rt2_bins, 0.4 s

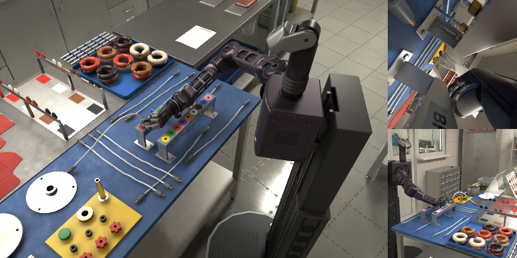R 546 -122 117, 95 29 -14, -28 96 9, 9, tips 9 29 104, 20 49 105, 6 52 105, -9 36 47, -18 36 43. Base. Camera 189 757 1077, 12 -67 -73, -98 -18 0

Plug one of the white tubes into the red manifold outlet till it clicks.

0 128 129 131 128 128 128 181 127 114 131 129 139 130 128 138 130 128 127 130 128 128 130 128 128 128
